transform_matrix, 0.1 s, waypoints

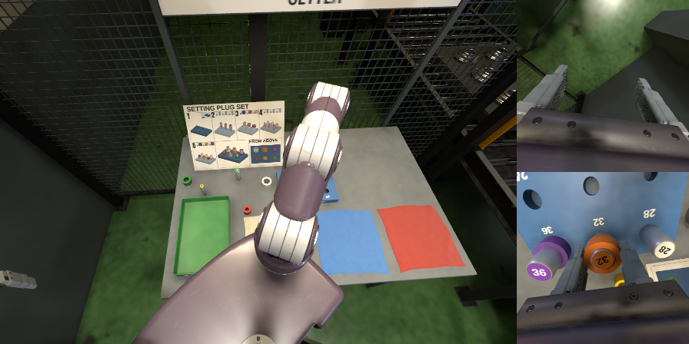R 247 -566 79, 0 -1 -100, 63 77 0, 47. L 446 377 263, 0 0 -100, 0 100 0, 94. Base. Head -43 57. Camera -7 -49 906, 39 -37 -84, -68 -73 0
right matrix: -0.774 0.633 0.001 0.247 0.633 0.774 -0.005 -0.566 -0.004 -0.004 -1.000 0.079; gripper: 0.047
left matrix: -1.000 0.000 -0.002 0.446 0.000 1.000 0.000 0.377 0.002 0.000 -1.000 0.263; gripper: 0.094
base: 0.000 0.000 0.000
head: -0.751 0.998

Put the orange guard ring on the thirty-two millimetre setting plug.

right matrix: -0.772 0.636 0.003 0.247 0.636 0.772 -0.001 -0.566 -0.003 0.001 -1.000 0.069; gripper: 0.037
left matrix: -1.000 0.000 -0.001 0.446 0.000 1.000 -0.001 0.377 0.001 -0.001 -1.000 0.263
head: -0.735 1.001
